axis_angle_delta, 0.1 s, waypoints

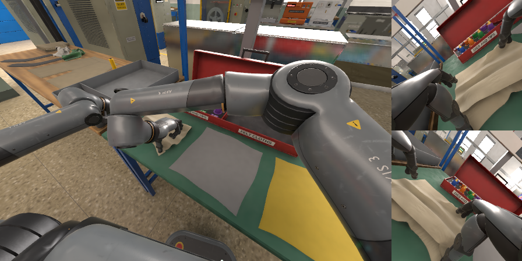R 433 205 27, 20 -6 -98, 94 -29 21, 96, tips 17 -13 122, 29 106 123, 6 107 125, -13 41 67. L 496 391 26, 19 -6 -98, -94 28 -20, 96, tips 17 13 121, 29 -106 123, 6 -107 124, -13 -40 67. Base. Head 14 46. Camera 128 20 418, 68 17 -72, 25 -97 0

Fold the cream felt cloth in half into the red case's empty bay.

right position: 0.0 0.0 -0.1; thumb: 0.0 0.0 0.0; index: 0.0 0.0 0.0; middle: 0.0 0.0 0.0; ring: 0.0 0.0 0.0
left position: 0.0 0.0 -0.2; thumb: 0.0 0.0 0.0; index: 0.0 0.0 0.0; middle: 0.0 0.0 0.0; ring: 0.0 0.0 0.0
base: 0.0 0.0 0.0
head: 0.4 -0.3
